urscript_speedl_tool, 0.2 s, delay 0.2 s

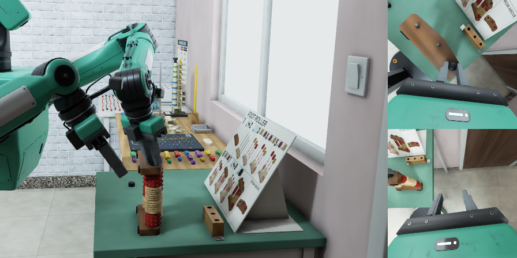R -143 270 914, 53 83 17, 30 0 -95, 49. L -94 324 1174, 24 94 26, 75 0 -66, 21. Camera 523, 1 20 98, 100 -3 0

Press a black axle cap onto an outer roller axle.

speedl(in_tool([0.000, 0.000, 0.000, 0.00, 0.00, 0.00]), a=5) # right
rq_move(142) # right
speedl(in_tool([0.002, 0.003, 0.007, 0.00, 0.00, 0.00]), a=5) # left
rq_move(254) # left
